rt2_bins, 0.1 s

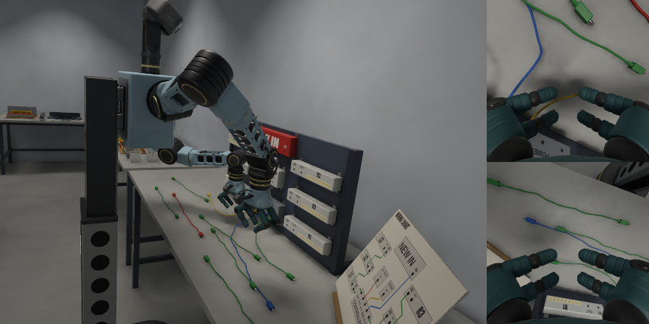R 287 -401 173, 2 2 -100, -30 96 1, 24, tips 19 -20 109, 19 20 109, -19 20 109, -19 -20 109. L 415 22 66, 3 2 -100, -61 79 0, 24, tips 19 20 109, 19 -20 109, -19 -20 109, -19 20 109. Base. Camera -184 -1214 589, 44 87 -22, 90 -43 9

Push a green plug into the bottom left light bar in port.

0 128 128 128 128 128 128 199 128 128 128 128 128 128 128 128 128 128 128 128 121 132 126 127 128 150 199 128 128 128 128 128 128 128 128 128 128 128 128 128 128 128
